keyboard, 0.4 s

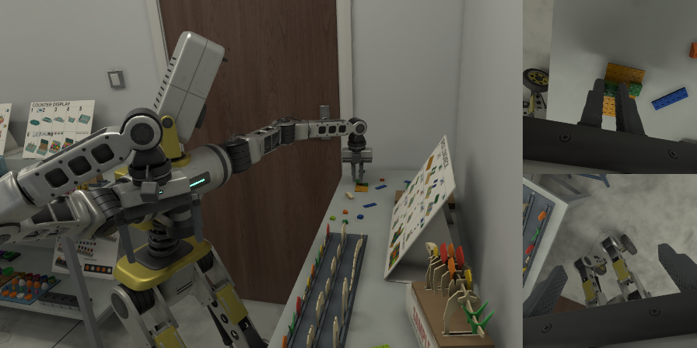R -204 353 653, 0 100 0, -90 0 -43, 110. L 317 617 1542, 0 100 0, 96 0 -28, 15. Base. Camera 651, -3 34 94, 100 10 0

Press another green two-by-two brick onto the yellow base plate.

L> f11 x15
